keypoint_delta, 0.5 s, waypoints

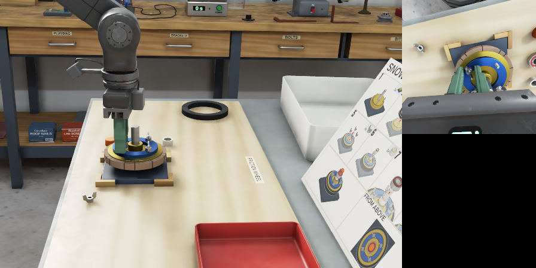R -142 417 981, 0 100 0, 2 0 100, 20. Base. Camera 500, 1 37 93, 100 -4 0

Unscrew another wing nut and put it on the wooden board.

R501480500475500508523500491 B500500500
